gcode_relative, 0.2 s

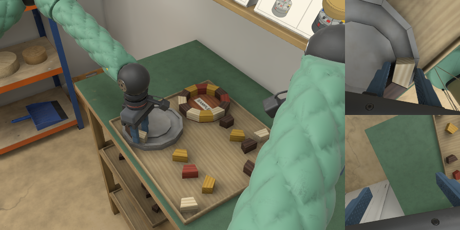R 835 -343 336, 0 0 -100, 0 100 0, 110. L 671 135 50, 0 0 -100, -80 -61 0, 42. Camera 451 -649 823, 29 70 -66, 91 -42 -4

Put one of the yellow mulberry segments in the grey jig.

T1 G91 G1 X-0.5 Y0.0 Z0.3
T2 G91 G1 X4.8 Y-1.5 Z17.8 A0.0 B0.1 C0.5 S41.7
